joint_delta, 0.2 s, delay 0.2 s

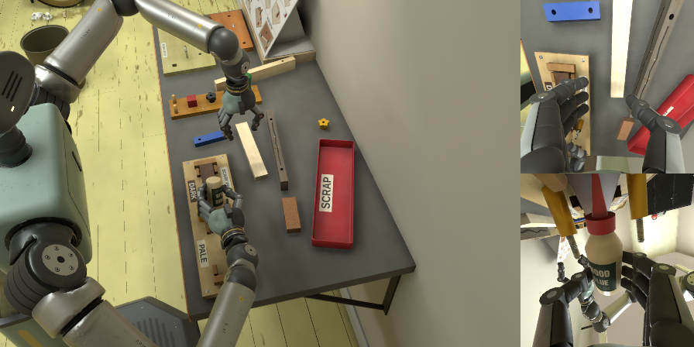R joints 44 49 -72 113 -17 26 -32, 430 55 123, -4 100 -6, -99 -3 15, 36, tips 0 -28 145, 23 25 146, 0 26 146, -23 26 146. L joints 123 34 -125 97 -71 25 -37, 560 231 155, 0 0 -100, 99 -11 0, 55, tips 0 37 145, 23 -36 147, 0 -36 147, -23 -36 147. Torso joints 726. Base. Camera 340 -758 1132, 17 63 -76, 95 -31 -5

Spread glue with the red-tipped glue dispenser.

R506468500493497475505485t500518494i500492497m500491498r500491497 L500500500500500500501501t500500500i500500500m500500500r500500500 B500500500
